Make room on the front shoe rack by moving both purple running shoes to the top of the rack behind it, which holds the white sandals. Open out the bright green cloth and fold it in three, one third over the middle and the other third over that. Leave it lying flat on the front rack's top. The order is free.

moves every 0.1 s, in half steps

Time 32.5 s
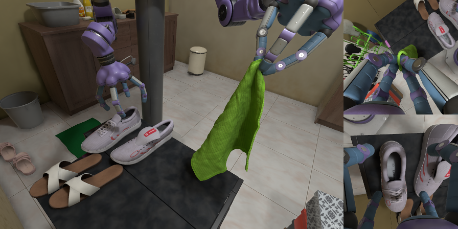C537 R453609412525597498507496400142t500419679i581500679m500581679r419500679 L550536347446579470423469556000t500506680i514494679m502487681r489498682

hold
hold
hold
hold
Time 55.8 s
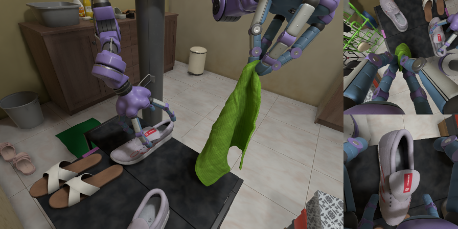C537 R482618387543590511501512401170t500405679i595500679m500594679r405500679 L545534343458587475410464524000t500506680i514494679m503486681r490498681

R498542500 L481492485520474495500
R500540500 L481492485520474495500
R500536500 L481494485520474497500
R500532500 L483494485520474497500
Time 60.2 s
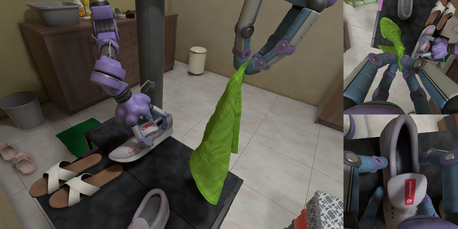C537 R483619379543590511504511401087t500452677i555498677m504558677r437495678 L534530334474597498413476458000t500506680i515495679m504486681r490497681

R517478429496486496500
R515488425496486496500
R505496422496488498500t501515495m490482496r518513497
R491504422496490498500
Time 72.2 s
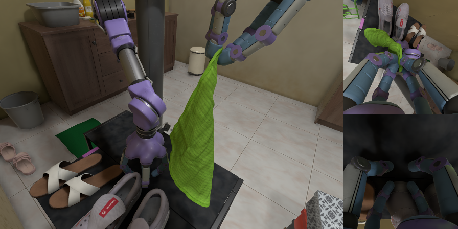C537 R480638345494599492516493402049t500465679i534500679m500534679r465500679 L518523326453587487427454450000t500506680i515495679m504487681r490497681

R504492506502500500500
R509482512504500498500
R515470525506500494500
R515462529507500488500
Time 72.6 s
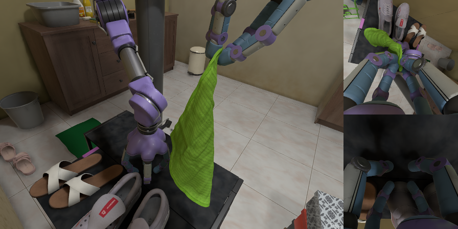C537 R482634348496600494516495401049t500465679i534500679m500534679r465500679 L518523326453587488427454450000t500506680i515495679m504487681r490497681

R509458528503500480500
R503458526501500472500
R497460526497500466500
R495460524493500466500
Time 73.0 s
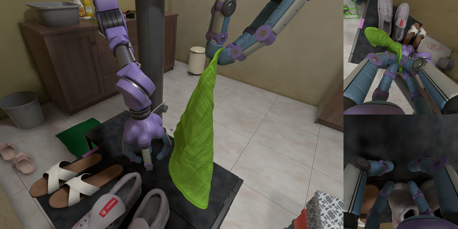C537 R484625354515599494514492401049t500465679i534500679m500534679r465500679 L518523326453587488427454450000t500506680i515495679m504487681r490497681

R495460524489500466500
R495458524486502465500
R495458524481504467500
R497458520479504469500
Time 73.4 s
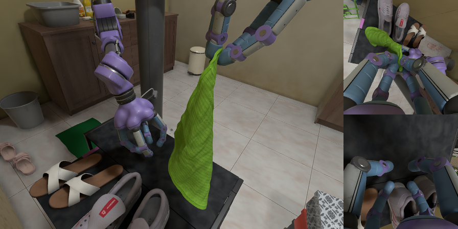C537 R484615359538591484509479403049t500465679i534500679m500534679r465500679 L518523326453587488427454450000t500506680i515495679m504487681r490497681

R499460512477506471500
R502462506475508473500
R504464502473508475500
R504464500473508475500
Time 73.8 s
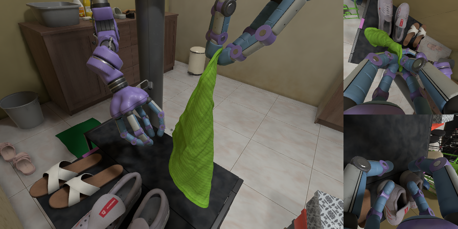C537 R485606360553578466499461408049t500465679i534500679m500534679r465500679 L518523326453587488427454450000t500506680i515495679m504487681r490497681

R502464500473508475500
R504464502473508475500
R504466500473510475500
R504466500473510475500
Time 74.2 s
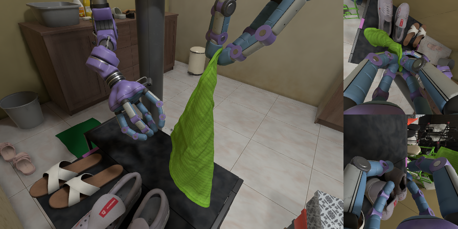C537 R486598360563559449485445418049t500465679i534500679m500534679r465500679 L518523326453587488427454450000t500506680i515495679m504487681r490497681

R504466500471508475500
R504466500471508475500
R504468500473508475500
R506468500473508475500
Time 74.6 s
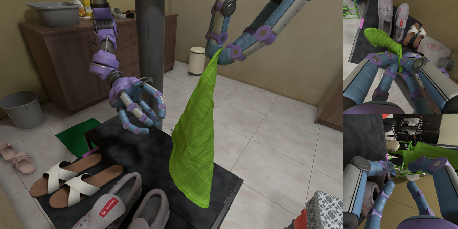C537 R487589359568535436469434431049t500465679i534500679m500534679r465500679 L518523326453587488427454450000t500506680i515495679m504487681r490497681

R506466500473508475500
R504468500475508477500
R502476498481508481500
R502486498489506487500
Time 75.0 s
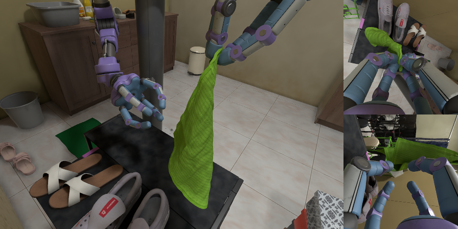C537 R488582359568512427454430445049t500465679i534500679m499534679r465500679 L518523326453587487427454450000t500506680i515495679m504487681r490497681

R502494500494502494500
hold
hold
R506498492500498500500
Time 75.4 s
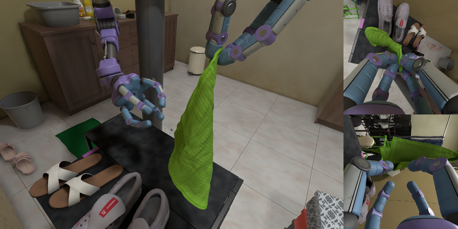C537 R488581359567509426452430448049t500465679i534500679m499534679r465500679 L518523326453587487427454450000t500506680i515495679m504487681r490497681

R515498483500496500500
R523498469500492500500
R532496461500490500500
R534496453500490500500
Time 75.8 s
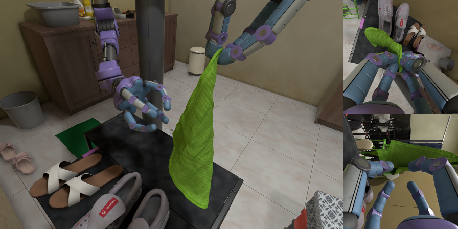C537 R493581353571508430454430445049t500465679i534500679m499534679r465500679 L518523326453587487427454450000t500506680i515495679m504487681r490497681

R536496454500490502500
R530498455500492502500
R524500459
R516502461
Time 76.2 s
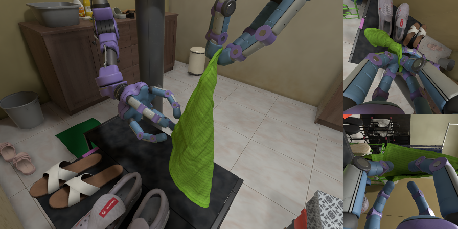C537 R500580343575508434458429443049t500465679i534500679m499534679r465500679 L518523326453587487427454450000t500506680i515495679m504487681r490497681

R514500461
R514500463
R511500468
R509502476
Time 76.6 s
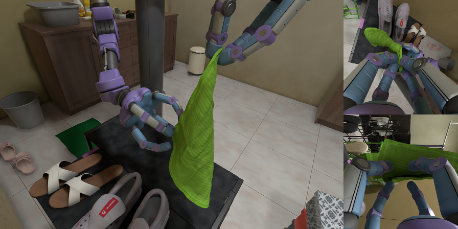C537 R503580336575508434458429443049t500465679i534500679m499534679r465500679 L518523326453587487427454450000t500506680i515495679m504487681r490497681

R505502484
hold
hold
hold
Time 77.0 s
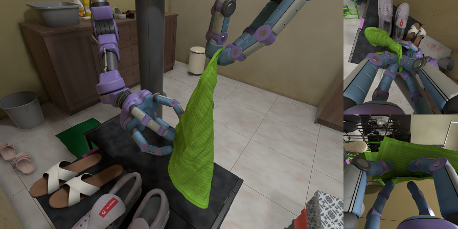C537 R503581333574509434458429443049t500465679i534500679m499534679r465500679 L518523326453587487427454450000t500506680i515495679m504487681r490497681

R502500500t500505500i496500500m501495500r506500500
hold
R500500500t500505500i496500500m500495500r506500500
Rt500505500i495500500m500495500r506500500
